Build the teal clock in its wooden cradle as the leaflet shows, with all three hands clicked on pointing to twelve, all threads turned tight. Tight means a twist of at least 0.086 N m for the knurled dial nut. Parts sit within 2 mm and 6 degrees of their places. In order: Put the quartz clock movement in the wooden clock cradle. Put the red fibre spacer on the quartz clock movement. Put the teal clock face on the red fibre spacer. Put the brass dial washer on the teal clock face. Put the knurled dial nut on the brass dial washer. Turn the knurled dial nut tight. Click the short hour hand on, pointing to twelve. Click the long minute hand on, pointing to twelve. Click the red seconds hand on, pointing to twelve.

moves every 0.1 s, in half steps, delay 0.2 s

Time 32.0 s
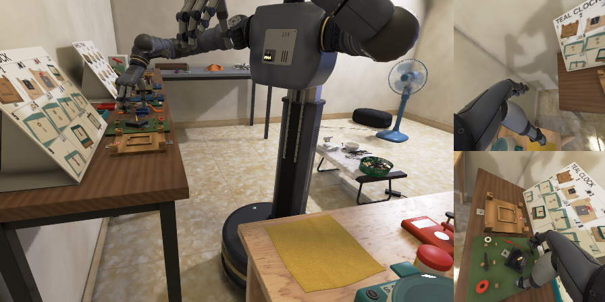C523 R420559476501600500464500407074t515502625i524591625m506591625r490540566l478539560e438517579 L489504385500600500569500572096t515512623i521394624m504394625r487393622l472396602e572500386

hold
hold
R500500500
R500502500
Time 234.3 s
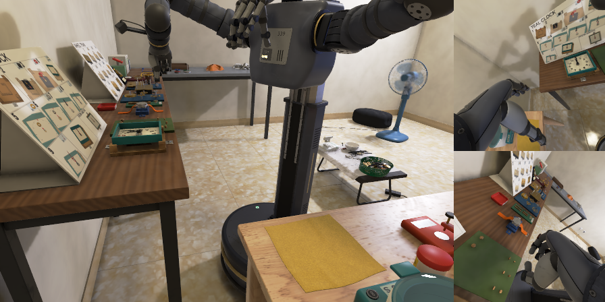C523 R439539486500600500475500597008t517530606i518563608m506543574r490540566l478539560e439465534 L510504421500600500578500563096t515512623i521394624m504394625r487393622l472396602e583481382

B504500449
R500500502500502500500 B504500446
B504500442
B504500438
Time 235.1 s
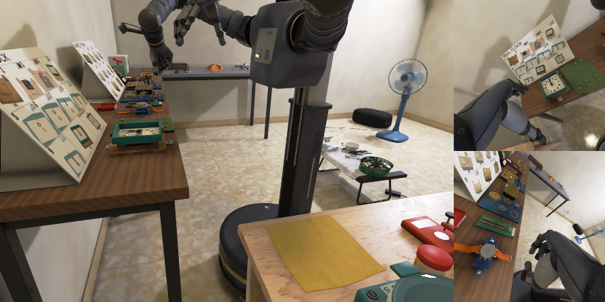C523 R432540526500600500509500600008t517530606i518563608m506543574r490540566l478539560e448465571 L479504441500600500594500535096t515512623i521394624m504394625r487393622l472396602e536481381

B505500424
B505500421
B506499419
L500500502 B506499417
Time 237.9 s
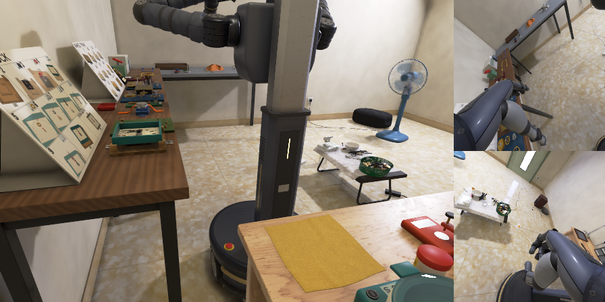C523 R571540649500600500598500481008t517530606i518563608m506543574r490540566l478539560e614465627 L482504611500600500525500403096t515512623i521394624m504394625r487393622l472396602e415481561

B503499454
B503500458
L498500498 B502500463
B502500467
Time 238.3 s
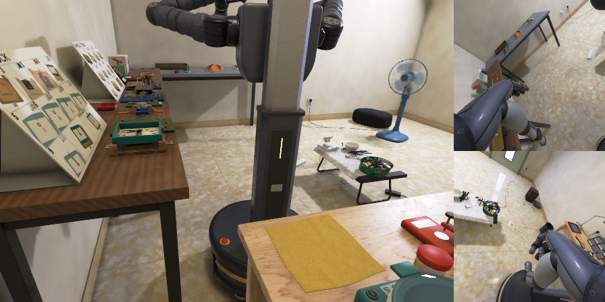C523 R591540644500600500593500465008t517530606i518563608m506543574r490540566l478539560e632465615 L497504622500600500508500400096t515512623i521394624m504394625r487393622l472396602e424481586

B502500471
B501500475
R498500500 B501500480
B501500485
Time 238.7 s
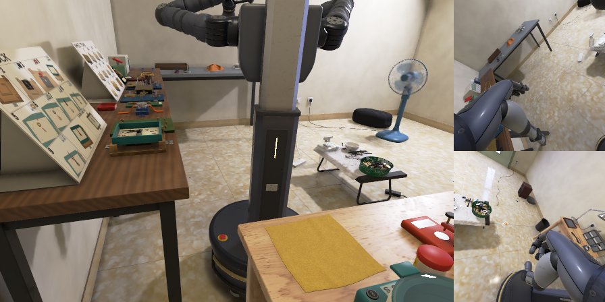C523 R602540641500600500590500456008t517530606i518563608m506543574r490540566l478539560e639465608 L506504627500600500498500400096t515512623i521394624m504394625r487393622l472396602e429481598

R498498500 L498500500 B500500490
B500500495
B502500498
B506500500
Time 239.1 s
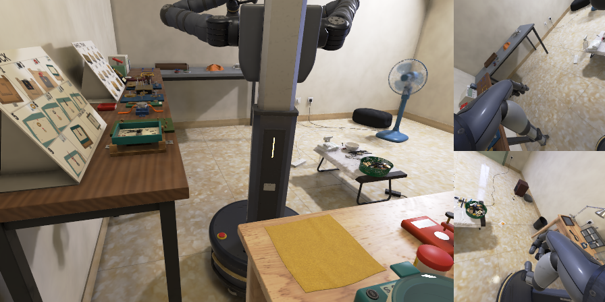C523 R606540639500600500588500452008t517530606i518563608m506543574r490540566l478539560e642465605 L510505629500600500494500400096t515512623i521394624m504394625r487393622l472396602e432481602

R500502502500498500500 B512500501
B519500502
B526500503
B533500504
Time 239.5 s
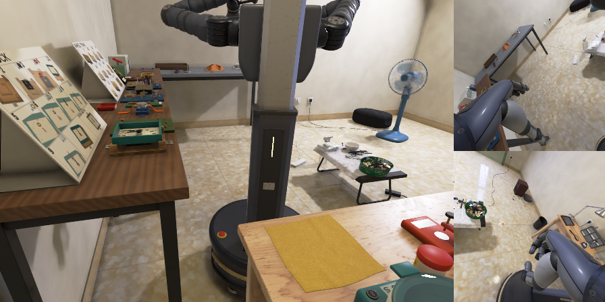C523 R607539640500600501588500452008t517530606i518563608m506543574r490540566l478539560e642465608 L511504631500600500494500400096t515512623i521394624m504394625r487393622l472396602e432481605

B539500504
B544500504
B549500504
B555500504
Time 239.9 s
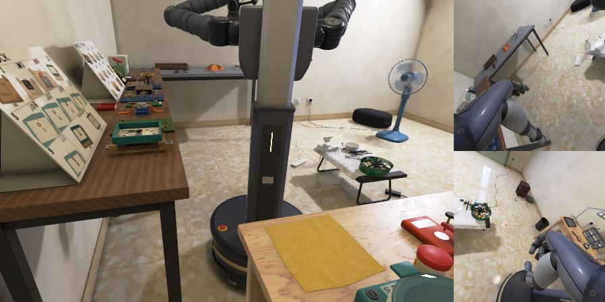C523 R608539654500600500588500453008t517530606i518563608m506543574r490540566l478539560e643465621 L512504645500600500494500400096t515512623i521394624m504394625r487393622l472396602e433481618

B559500503
B563500503
B566501504
B569501504
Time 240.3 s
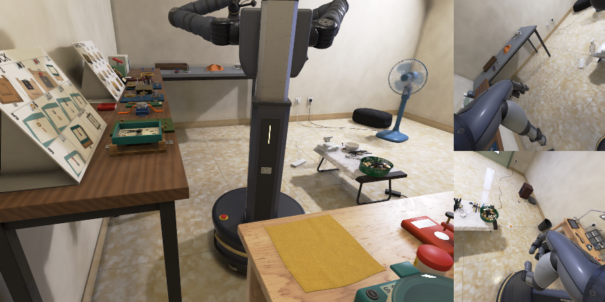C523 R609539681500600500588500453008t517530606i518563608m506543574r490540566l478539560e644465652 L513504672500600500494500400096t515512623i521394624m504394625r487393622l472396602e434481648

B571501502
B572500500
B573500501
B573501501
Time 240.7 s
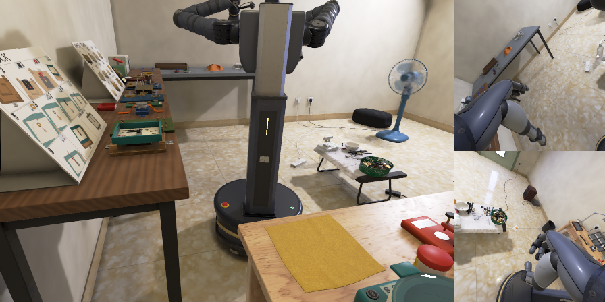C523 R609539712500600500589500454008t517530606i518563608m506543574r490540566l478539560e645465683 L513504702500600500495500400096t515512623i521394624m504394625r487393622l472396602e435481677

B573501502
B572500500
B570500499
B567500501
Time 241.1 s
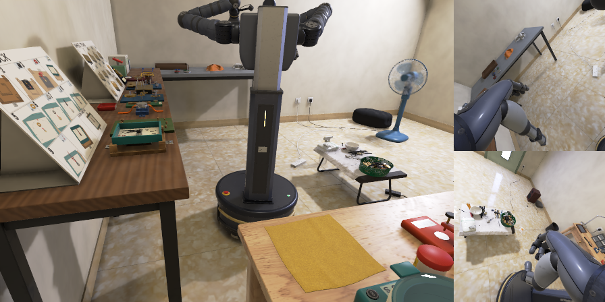C523 R610540740500600500589500454008t517530606i518563608m506543574r490540566l478539560e646465707 L514504729500600500496500400096t515512623i521394624m504394625r487393622l472396602e436481700

B565500501
B562500501
B557500501
B552500501
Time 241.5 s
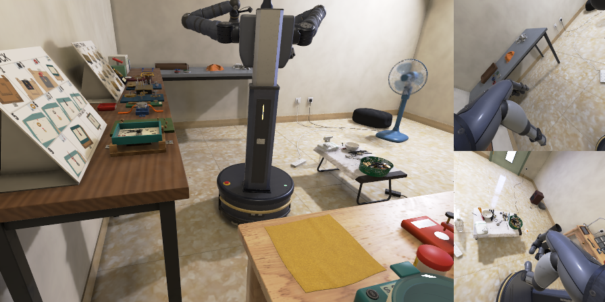C523 R612540773500600500589500454008t517530606i518563608m506543574r490540566l478539560e647465743 L516504762500600500496500400096t515512623i521394624m504394625r487393622l472396602e438481736

B548500501
B542500501
R500498498 B536500501
B530500500
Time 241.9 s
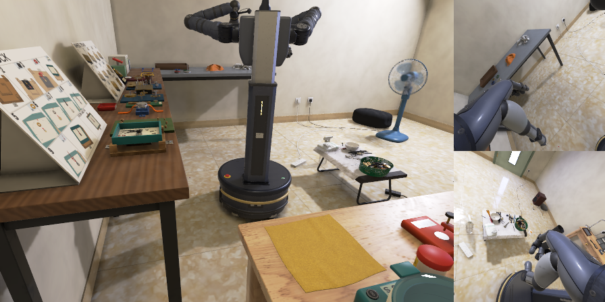C523 R612540795500600500589500454008t517530606i518563608m506543574r490540566l478539560e648465764 L516505784500600500496500400096t515512623i521394624m504394625r487393622l472396602e438481757

B524500500
B517500500
B510500500
hold
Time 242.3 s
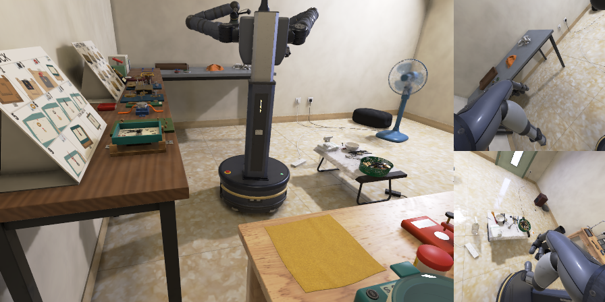C523 R613540807500600500589500454008t517530606i518563608m506543574r490540566l478539560e648465774 L517505796500600500496500400096t515512623i521394624m504394625r487393622l472396602e439481766

B501500503
B501500509
B502500517
B503500524
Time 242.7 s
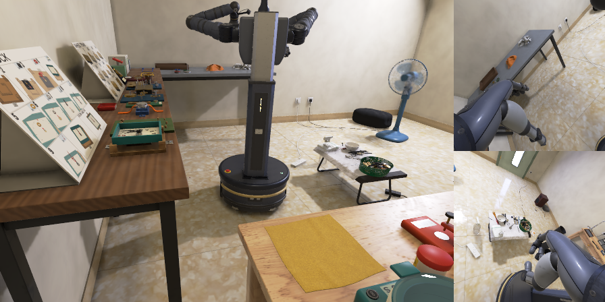C523 R612539809500600500589500455008t517530606i518563608m506543574r490540566l478539560e648465777 L516504798500600500497500400096t515512623i521394624m504394625r487393622l472396602e438481768

R498500502 B504500530
B504501537
L498498498 B505501543
R498500500 B506501549
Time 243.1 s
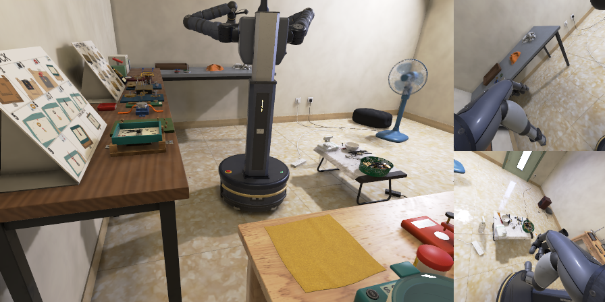C523 R603540815500600500593500462008t517530606i518563608m506543574r490540566l478539560e640465787 L508505796500600500505500400096t515512623i521394624m504394625r487393622l472396602e432481758

B507501554
L498502500 B507501559
B508501563
R498498498 B508501568
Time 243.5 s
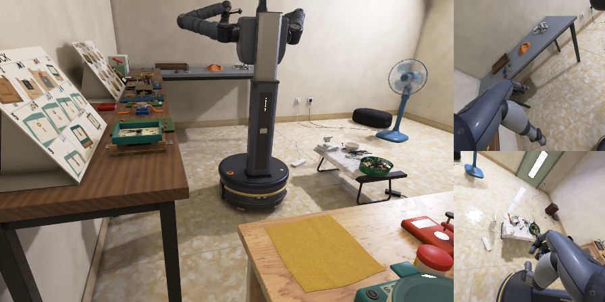C523 R586540823500600500597500475008t517530606i518563608m506543574r490540566l478539560e628465798 L495504791500600500518500402096t515512623i521394624m504394625r487393622l472396602e425481746

B509501572
B509501576
B510501578
B510501580
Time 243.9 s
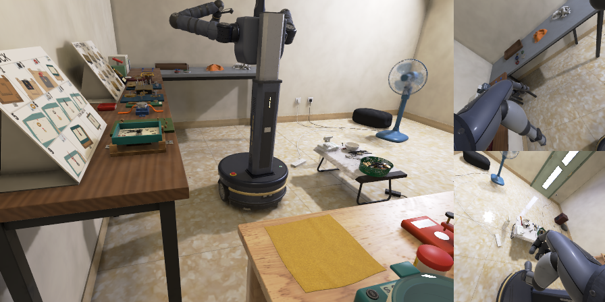C523 R556539830500600500600500498008t517530606i518563608m506543574r490540566l478539560e598465819 L474504779500600500540500408096t515512623i521394624m504394625r487393622l472396602e416481715

B510501582
B510501584
B510501585
B510501585
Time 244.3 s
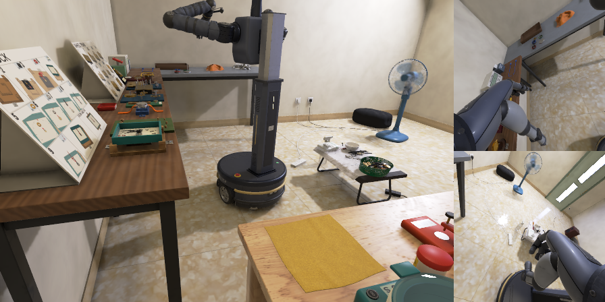C523 R522539831500600500598500522008t517530606i518563608m506543574r490540566l478539560e566465830 L456505761500600500561500421096t515512623i521394624m504394625r487393622l472396602e415481685

B510501585
L500498498 B510501584
B510501582
B509501580
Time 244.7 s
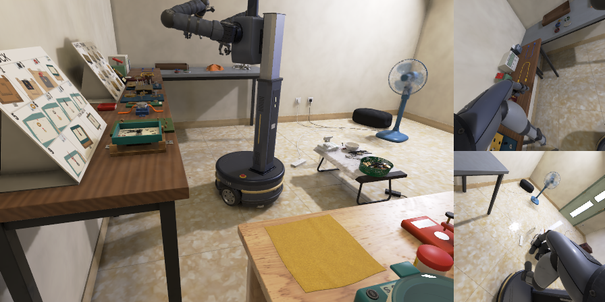C523 R492539824500600500590500543008t517530606i518563608m506543574r490540566l478539560e540465833 L443505741500600500577500436096t515512623i521394624m504394625r487393622l472396602e419481661

B509501578
L502500500 B509501575
B509501571
B508501567
